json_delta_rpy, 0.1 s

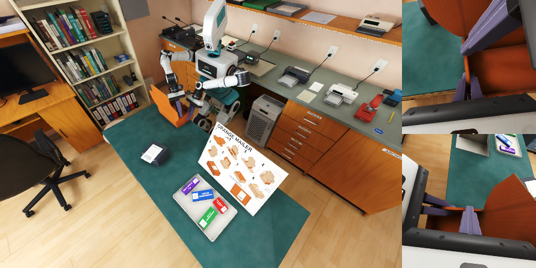R 560 131 89, 23 49 -84, 97 -15 17, 0. L 510 141 30, 57 -3 -82, -5 -100 0, 9. Base. Camera 1071 855 920, -45 -46 -77, -70 72 -2

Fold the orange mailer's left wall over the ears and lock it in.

{"left": {"grip": 0.04}}
